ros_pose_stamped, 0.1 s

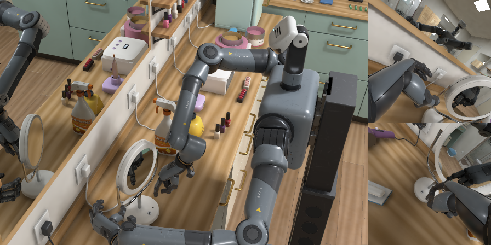R 397 216 132, -21 -3 -98, 97 14 -21, 0, tips 35 78 94, 30 110 121, 6 40 65, -13 37 59. L 542 421 216, 15 -95 -27, -99 -15 -2, 54, tips 17 -11 124, 27 -82 125, 6 -82 124, -16 -83 121. Camera 38 1379 1423, 21 -75 -62, -95 -30 3
right_pose: {position: {x: 0.3971, y: 0.2161, z: 0.1321}, orientation: {x: -0.650, y: -0.753, z: 0.081, w: 0.068}}
right_gripper: {position: 0.0000}
right_thumb: {thumb_x: 0.0354, thumb_y: 0.0776, thumb_z: 0.0943}
right_index: {index_x: 0.0295, index_y: 0.1100, index_z: 0.1207}
right_middle: {middle_x: 0.0056, middle_y: 0.0401, middle_z: 0.0646}
right_ring: {ring_x: -0.0130, ring_y: 0.0375, ring_z: 0.0595}
left_pose: {position: {x: 0.5419, y: 0.4212, z: 0.2158}, orientation: {x: 0.601, y: -0.524, z: 0.461, w: 0.389}}
left_gripper: {position: 0.0540}
left_thumb: {thumb_x: 0.0172, thumb_y: -0.0115, thumb_z: 0.1238}
left_index: {index_x: 0.0267, index_y: -0.0818, index_z: 0.1246}
left_middle: {middle_x: 0.0056, middle_y: -0.0822, middle_z: 0.1244}
left_ring: {ring_x: -0.0158, ring_y: -0.0827, ring_z: 0.1211}

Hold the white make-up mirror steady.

right_pose: {position: {x: 0.4046, y: 0.2147, z: 0.1054}, orientation: {x: -0.650, y: -0.753, z: 0.077, w: 0.068}}
right_gripper: {position: 0.0001}
right_thumb: {thumb_x: 0.0350, thumb_y: 0.0776, thumb_z: 0.0940}
right_index: {index_x: 0.0297, index_y: 0.1099, index_z: 0.1207}
right_middle: {middle_x: 0.0056, middle_y: 0.0401, middle_z: 0.0645}
right_ring: {ring_x: -0.0130, ring_y: 0.0375, ring_z: 0.0594}
left_pose: {position: {x: 0.5456, y: 0.4086, z: 0.2000}, orientation: {x: 0.605, y: -0.523, z: 0.460, w: 0.386}}
left_gripper: {position: 0.0544}
left_thumb: {thumb_x: 0.0173, thumb_y: -0.0112, thumb_z: 0.1239}
left_index: {index_x: 0.0266, index_y: -0.0820, index_z: 0.1246}
left_middle: {middle_x: 0.0056, middle_y: -0.0823, middle_z: 0.1244}
left_ring: {ring_x: -0.0160, ring_y: -0.0825, ring_z: 0.1211}
